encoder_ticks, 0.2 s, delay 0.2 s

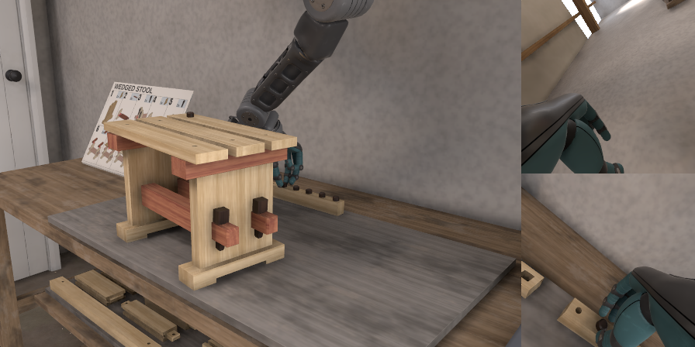R joints -6 13 -37 65 -37 -59 104, 328 -242 66, -5 -6 -100, 70 -71 1, 19, tips 15 30 124, 24 63 126, 6 64 125, -10 41 66. L joints 120 14 -95 110 -33 -27 84, 391 -264 987, 69 -72 0, 64 61 -47, 22, tips 16 -21 124, 15 -72 125, 7 -43 74, -10 -40 66. Torso joints 726. Base. Camera -875 -135 422, 96 -4 -27, -4 -100 0
1985,2201,1622,2788,1632,1381,3231,19,15,30,124,24,63,126,6,64,125,-10,41,66,3416,2207,968,3299,1670,1741,3001,22,16,-21,124,15,-72,125,7,-43,74,-10,-40,66,726,0,0,2048

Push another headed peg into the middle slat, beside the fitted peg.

1990,2196,1621,2771,1628,1389,3238,6,16,32,125,24,51,125,6,56,125,-10,41,66,3416,2207,968,3300,1670,1741,3001,22,16,-21,124,15,-72,125,7,-43,74,-10,-40,66,726,0,0,2048
